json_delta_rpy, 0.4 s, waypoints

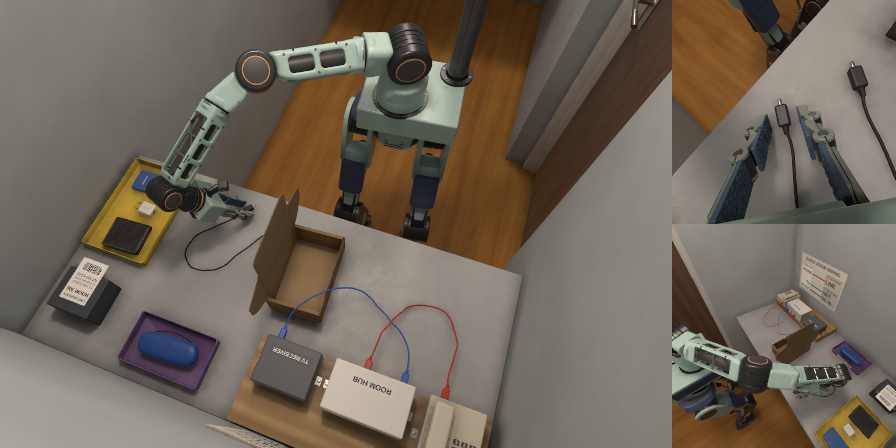R 369 -373 25, -41 35 -84, 66 75 0, 36. Base. Camera 888 78 1173, -42 -14 -90, -26 97 -3

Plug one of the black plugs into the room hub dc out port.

{"arm": {"position": {"x": -0.9, "y": 0.2, "z": -2.8}, "rotation": {"roll": 0.4, "pitch": 0.3, "yaw": -0.5}, "grip": 0.15}, "base": {"forward": -0.1, "left": 0.1, "turn_left": 0.0}}
